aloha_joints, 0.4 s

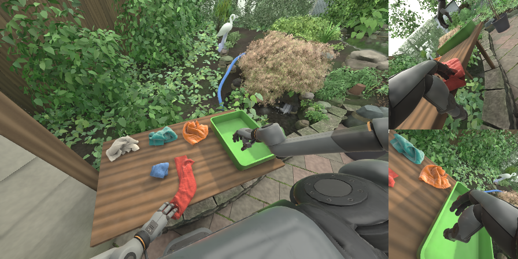R joints 45 108 -97 123 0 -18 100, 440 -399 174, 0 0 -100, 100 0 0, 45, tips 16 16 124, 26 77 125, 6 78 125, -15 78 121. L joints 16 60 -91 102 -91 -26 129, 266 58 2, 23 -27 -93, -57 74 -35, 89, tips 17 5 124, 28 -99 124, 6 -101 125, -17 -99 121. Torso joints 771. Base. Camera 125 -26 745, 64 -23 -73, -33 -94 0
[0.287, 1.039, -1.590, 1.786, -1.587, -0.448, 2.256, 0.92, 0.017, 0.005, 0.124, 0.028, -0.099, 0.124, 0.006, -0.101, 0.125, -0.017, -0.099, 0.121, 0.788, 1.890, -1.692, 2.147, 0.008, -0.317, 1.742, 0.47, 0.016, 0.016, 0.124, 0.026, 0.077, 0.125, 0.006, 0.078, 0.125, -0.015, 0.078, 0.121, 0.771, 0.000, 0.000, 0.000]

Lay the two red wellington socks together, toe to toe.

[0.306, 1.030, -1.611, 1.755, -1.683, -0.482, 2.370, 0.92, 0.016, 0.005, 0.124, 0.028, -0.098, 0.125, 0.006, -0.100, 0.125, -0.017, -0.100, 0.121, 0.788, 1.889, -1.692, 2.147, 0.009, -0.318, 1.742, 0.47, 0.017, 0.017, 0.124, 0.026, 0.077, 0.125, 0.006, 0.078, 0.125, -0.015, 0.077, 0.121, 0.771, 0.000, 0.000, 0.000]
